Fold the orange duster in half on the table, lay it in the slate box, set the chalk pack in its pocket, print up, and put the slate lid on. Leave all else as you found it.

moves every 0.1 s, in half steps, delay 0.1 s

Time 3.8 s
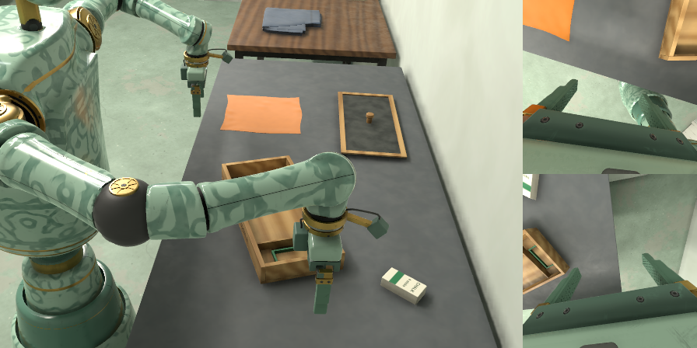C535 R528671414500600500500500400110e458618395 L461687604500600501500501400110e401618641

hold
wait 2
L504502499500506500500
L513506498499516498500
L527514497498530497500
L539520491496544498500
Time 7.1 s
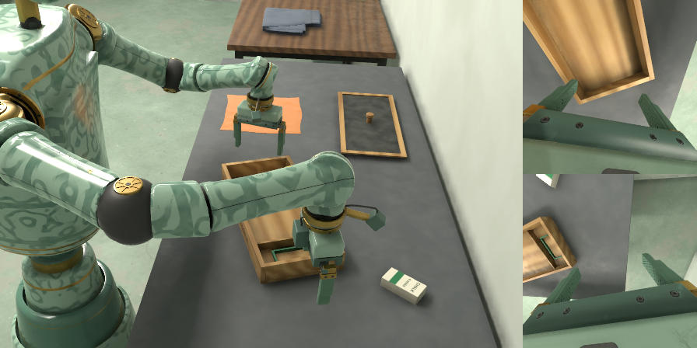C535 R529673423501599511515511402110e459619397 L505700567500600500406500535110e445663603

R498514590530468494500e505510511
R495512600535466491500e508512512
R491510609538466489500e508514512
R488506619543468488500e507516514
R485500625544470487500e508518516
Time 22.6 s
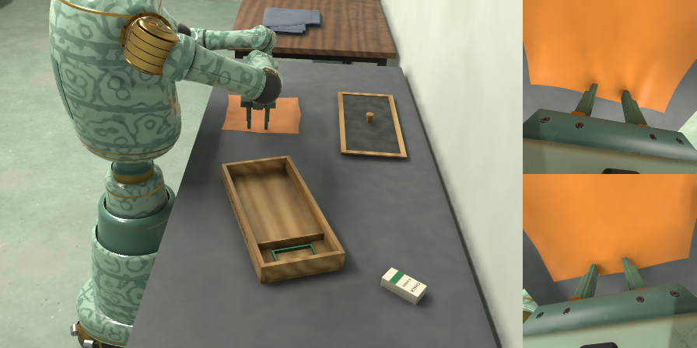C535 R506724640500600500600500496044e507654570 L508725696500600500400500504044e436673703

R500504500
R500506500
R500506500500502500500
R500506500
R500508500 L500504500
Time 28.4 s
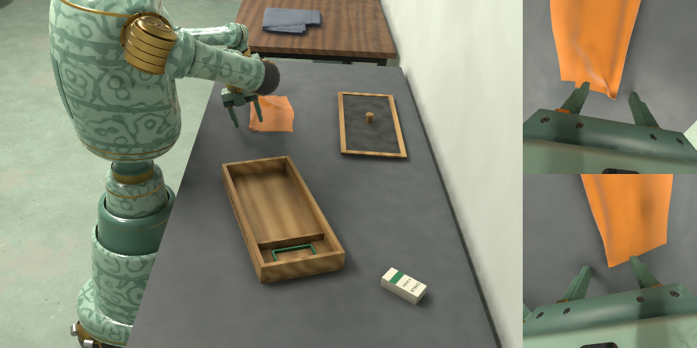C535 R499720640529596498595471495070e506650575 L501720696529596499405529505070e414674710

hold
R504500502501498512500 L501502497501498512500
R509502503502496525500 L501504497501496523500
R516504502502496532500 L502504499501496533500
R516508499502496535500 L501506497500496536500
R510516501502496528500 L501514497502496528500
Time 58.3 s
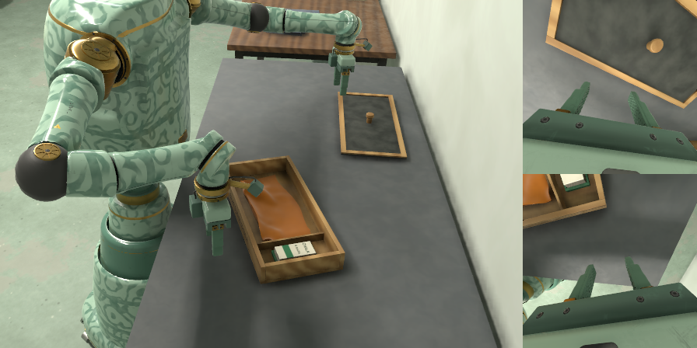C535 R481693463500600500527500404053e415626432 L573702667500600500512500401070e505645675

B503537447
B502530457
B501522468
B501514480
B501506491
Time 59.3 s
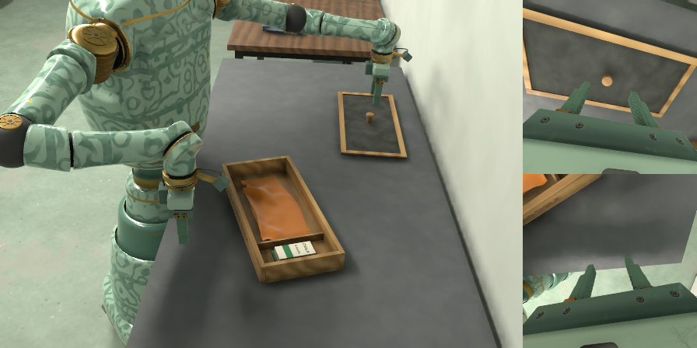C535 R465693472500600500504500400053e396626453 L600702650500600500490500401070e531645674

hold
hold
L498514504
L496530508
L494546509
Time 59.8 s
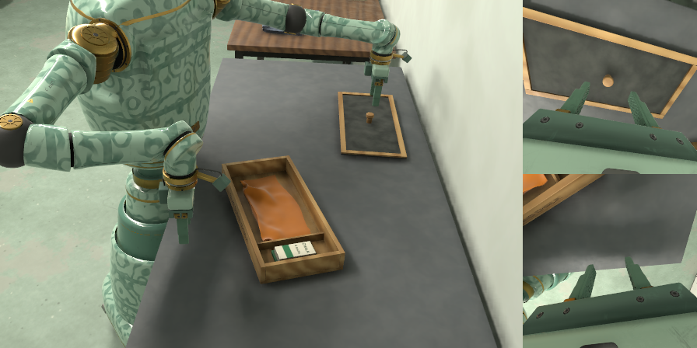C535 R465693472500600500505500400053e396626453 L599704651500600500490500401070e531645674

L494554509500502500500
L496556508
L499550506
L498542501
L498534501
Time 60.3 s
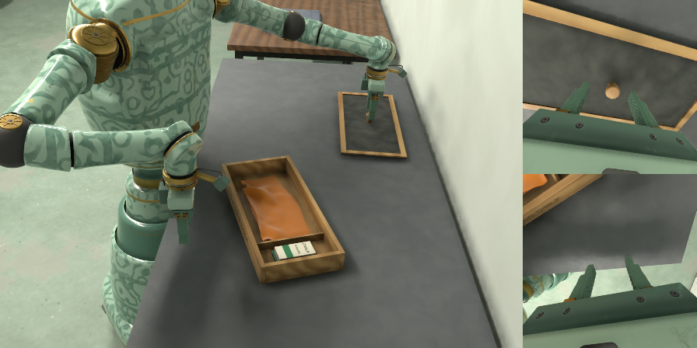C535 R465693472500600500505500400053e396626453 L599718653499600500489500401070e530650672

L498518501
hold
L500500500
hold
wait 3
L498498501500500500460
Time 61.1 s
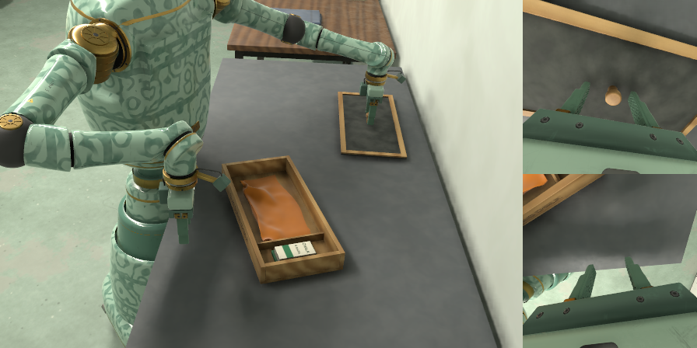C535 R465693472500600500505500400053e396626453 L599721653500600500489500401070e530652670

L498498501500500500460
L500500500500500500460
L500500500500500500465
hold
hold
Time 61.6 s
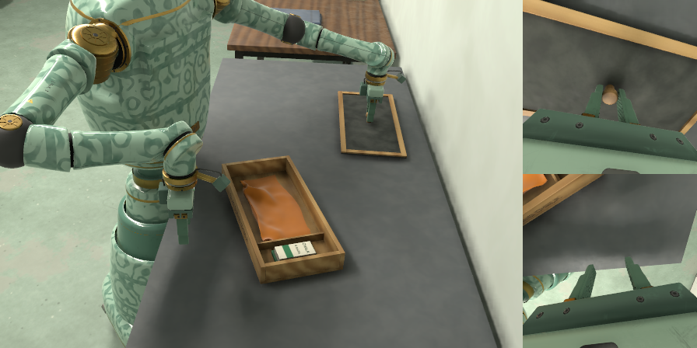C535 R465693472500600500505500400053e396626453 L598721652500600500489500401026e530652670

L499490503
L499474503
L500448500
L499426498
L491416487
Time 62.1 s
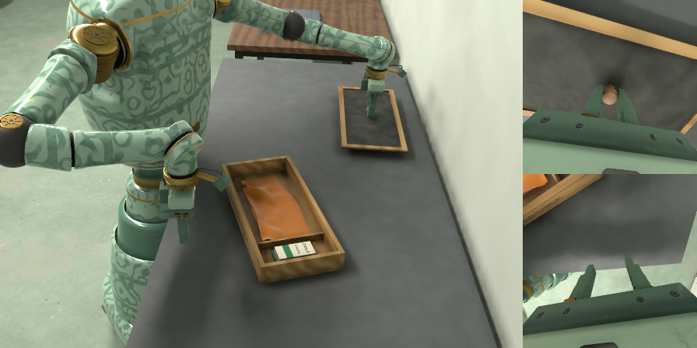C535 R465693472500600500505500400053e396626453 L598714653500600500489500401025e530650673

L478422467500498500500
L463442445500496500500
L451466430498496501500
L446484423498494501500
L446494419498494501500
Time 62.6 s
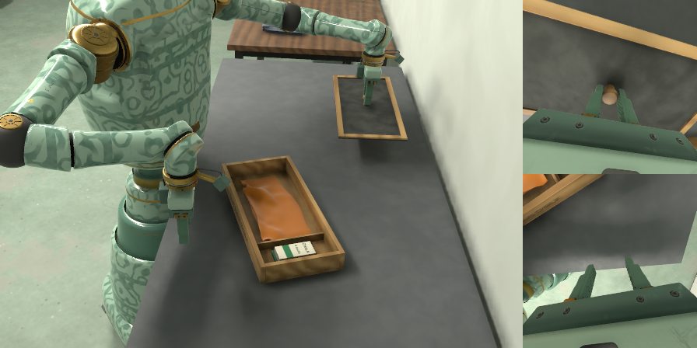C535 R465693472500600500505500400053e396626453 L590700640500600500493500400025e528645678

L446496419498494501500
L444496417499496503500
L444496417499496503500
L446496419498494501500
L446496419500494500500
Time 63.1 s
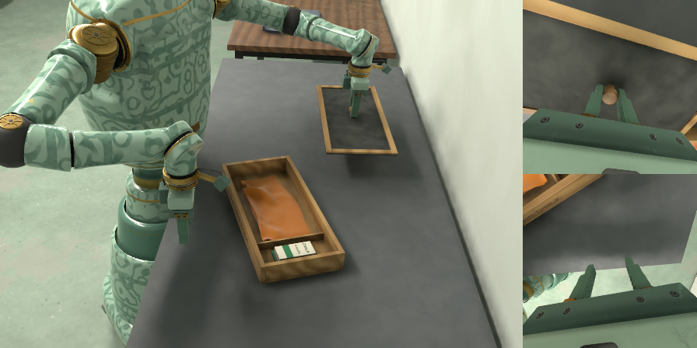C535 R465693472500600500505500400053e396626453 L576700619500600501499501400025e530646675

L446496419500496500500
L446496419498496501500
L444496420498494501500
L444496420498494501500e512520449
L447498420500496500500
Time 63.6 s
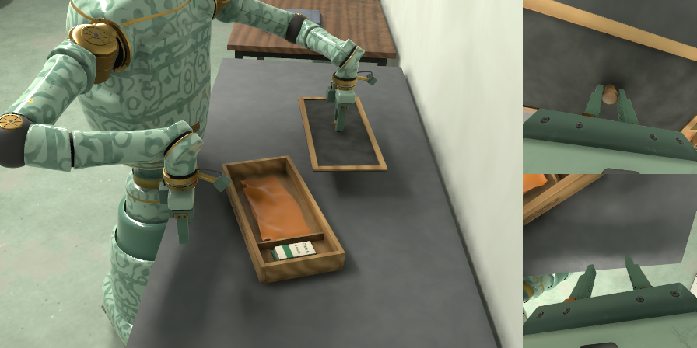C535 R465693472500600500505500400053e396626453 L562700598500600501505501400025e533649666

L447498420500496500500
L447496420498496501500
L445496421498496501500
L445496421498494501500
L445496421500494500500e503510428
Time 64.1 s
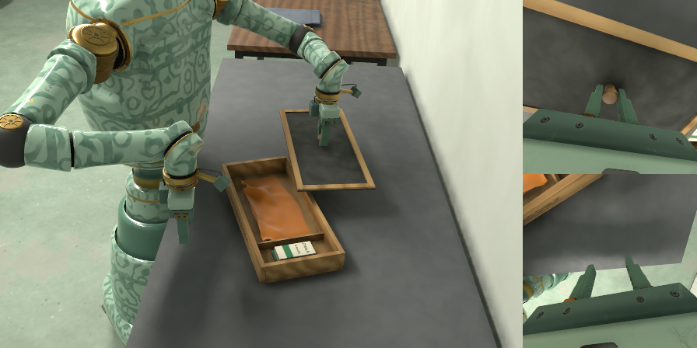C535 R465693472500600500505500400053e396626453 L548701577500600501510501401025e537653650

L447496420500496500500
L447496420497496499500
L446496423497494499500
L446496423498494501500
L445496421500494500500e483504417
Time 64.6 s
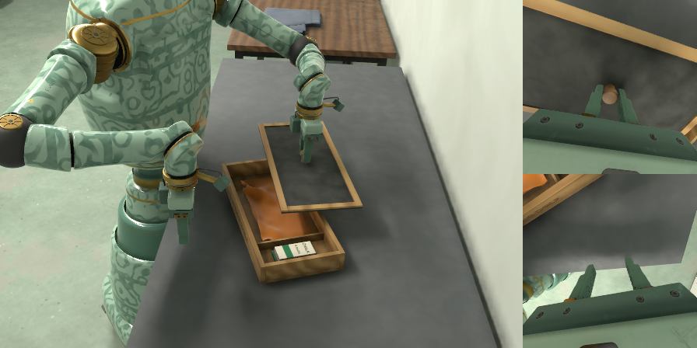C535 R465693472500600500505500400053e396626453 L536701558500600500516500401025e537654630

L445496421500494500500
L445496421498496501500
L450498425498496501500
L451502430500496500500
L457508440499496498500e464506440
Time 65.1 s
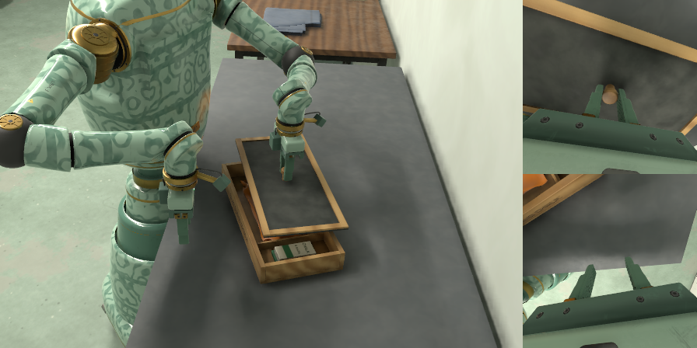C535 R465693472500600500505500400053e396626453 L522701537500600500521500402025e531654608

L468514456497496499500
L482514476
L494508492
L500502500
hold
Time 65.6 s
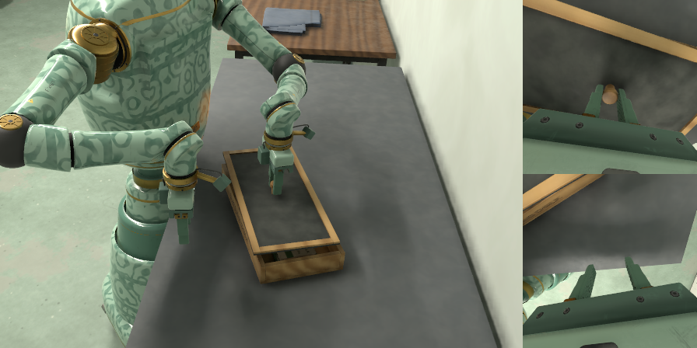C535 R465693472500600500505500400053e396626453 L515704527500600500524500403025e525655598

hold
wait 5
L504498495502496496500
L508498490504492495500
L508502490504494495500
L504508495502496496500
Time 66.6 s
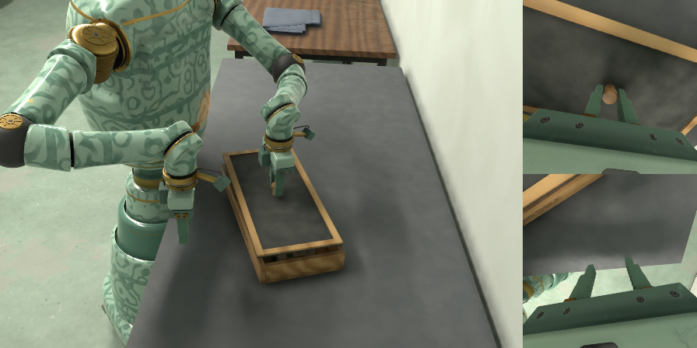C535 R465693472500600500505500400053e396626453 L516705526502600501527501404025e524655597

L502510499
L500508500
L499504496
L500502493
L499500496497500499500
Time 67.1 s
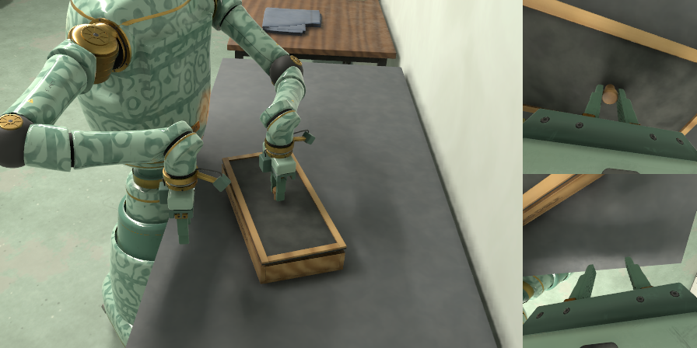C535 R465693472500600500505500400053e396626453 L517708524503600502529501404025e523655595

L497500499
L494500502
L494500502
L496504501498500504500
L499508503497500507500
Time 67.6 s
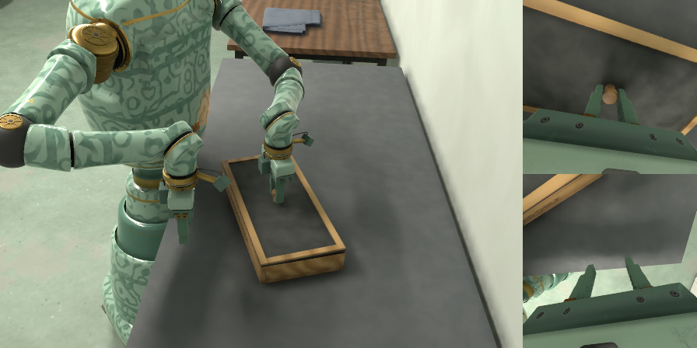C535 R465693472500600500505500400053e396626453 L516709524504600501529500404025e522656595

L499506503
L499502503
hold
hold
L500496500
hold
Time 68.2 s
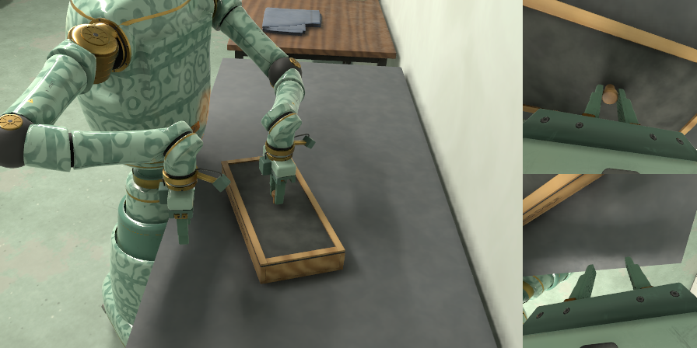C535 R465693472500600500505500400053e396626453 L516710524501600500528500404025e522657596

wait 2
L498500501500500500540
L498500501500500500540
L498500501500500500540
L501498502500500500512
hold
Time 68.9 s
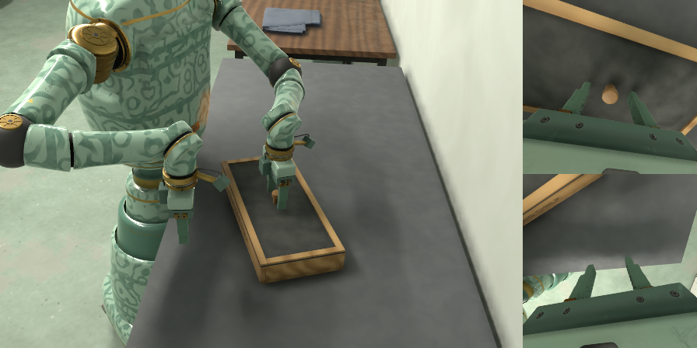C535 R465693472500600500505500400053e396626453 L516710524500600500528500404070e522657596

hold
hold
L498488501
L499472503
L496448508
L488430518
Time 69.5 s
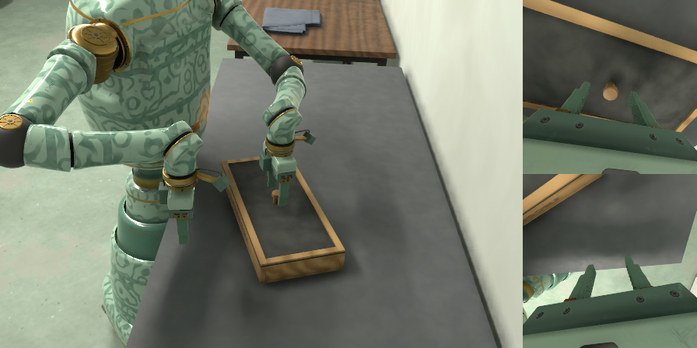C535 R465693472500600500505500400053e396626453 L516707524501600500528500404070e523656596

L475428538
L464440558e548450535
L455452569e563398537
L451460571e562350531
L460470563e539354519
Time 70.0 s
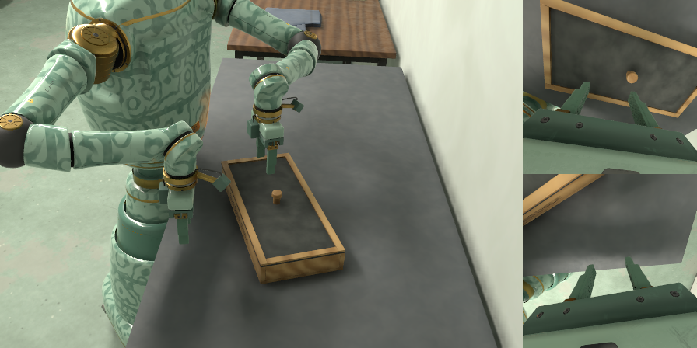C535 R465693472500600500505500400053e396626453 L508690537501600499528498404070e535641603

L472478548e518390512
L483488528e506436506
hold
L498500504
hold
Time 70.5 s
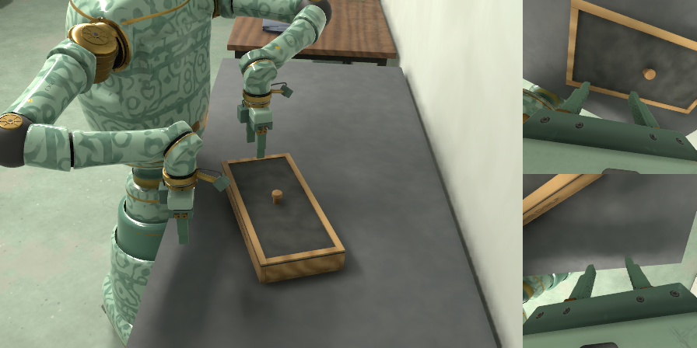C535 R465693472500600500505500400053e396626453 L503686545500600499529499404070e540617606

hold
hold
hold
hold
hold
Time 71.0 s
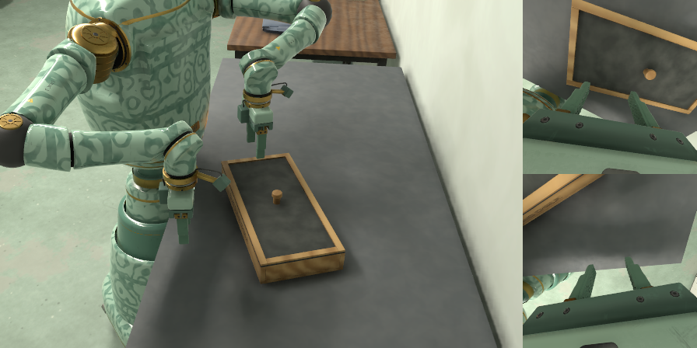C535 R465693472500600500505500400053e396626453 L503687545500600500528500404070e540617606

hold
hold
hold
hold
hold
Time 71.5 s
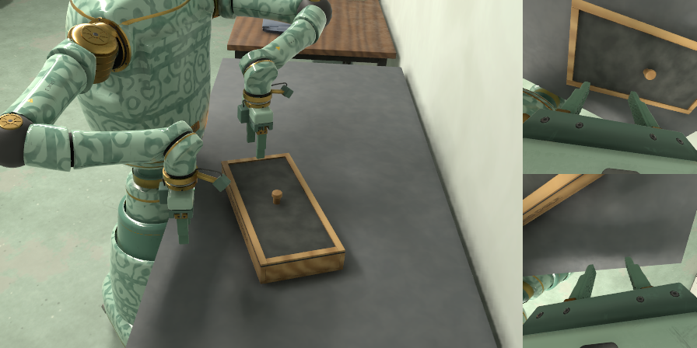C535 R465693472500600500505500400053e396626453 L503687545500600500528500404070e540617606

done
